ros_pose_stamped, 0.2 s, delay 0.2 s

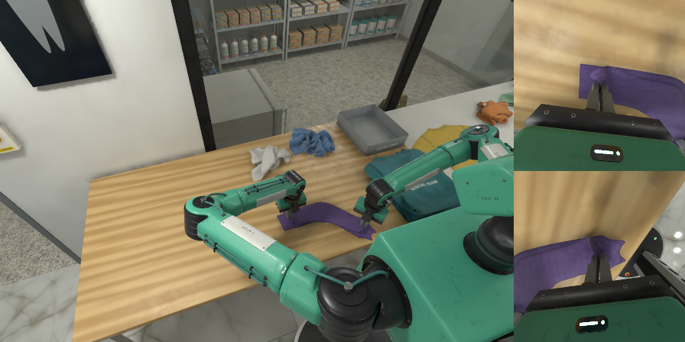R 391 -120 36, -1 -1 -100, -82 -58 1, 3. L 525 147 36, -1 0 -100, 2 -100 0, 4. Base. Camera -24 441 990, 64 -19 -74, -30 -95 -2
right_pose: {position: {x: 0.3913, y: -0.1198, z: 0.0360}, orientation: {x: 0.888, y: -0.460, z: -0.001, w: 0.004}}
right_gripper: {position: 0.0035}
left_pose: {position: {x: 0.5252, y: 0.1473, z: 0.0361}, orientation: {x: 1.000, y: 0.009, z: -0.005, w: 0.001}}
left_gripper: {position: 0.0043}
base: {forward: 0.0000, left: 0.0000, turn_left: 0.000}

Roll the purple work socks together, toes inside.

right_pose: {position: {x: 0.3876, y: -0.1182, z: 0.0266}, orientation: {x: 0.888, y: -0.460, z: -0.001, w: 0.004}}
right_gripper: {position: 0.0000}
left_pose: {position: {x: 0.5223, y: 0.1497, z: 0.0266}, orientation: {x: 1.000, y: 0.009, z: -0.005, w: 0.001}}
left_gripper: {position: 0.0064}
base: {forward: 0.0000, left: -0.0001, turn_left: 0.000}
